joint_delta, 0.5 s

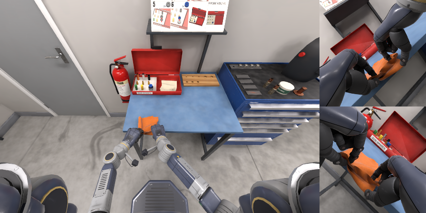R joints -6 -4 -34 82 -48 -27 54, 450 36 859, 39 12 -91, 87 28 41, 12, tips 15 29 124, 15 67 125, 6 45 73, -10 40 66, -21 40 59. L joints 11 -19 -3 87 95 -34 -108, 434 115 873, 55 -29 -79, -70 37 -62, 0, tips 16 -40 124, 16 -55 125, 6 -44 67, -10 -42 60, -21 -41 54. Torso joints 718. Base. Head 0 52. Camera 107 0 1572, 62 0 -79, 0 -100 0

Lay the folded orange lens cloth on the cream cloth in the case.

R501480474456200497804508t500494500i500504500m500498501r500500499l501500500 Lt500497499i501503499m500500499r500500500l500500500 B500500500
